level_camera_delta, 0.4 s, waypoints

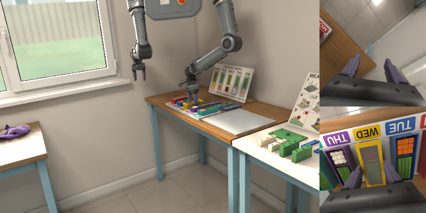R 180 543 1774, 1 100 -1, -46 2 89, 57. L -192 406 2030, 0 100 0, -92 0 39, 66. Base. Camera 1400, -3 30 95, 100 9 0

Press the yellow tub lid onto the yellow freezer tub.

R500514499501500500490 L500500500500500500500 B500500500
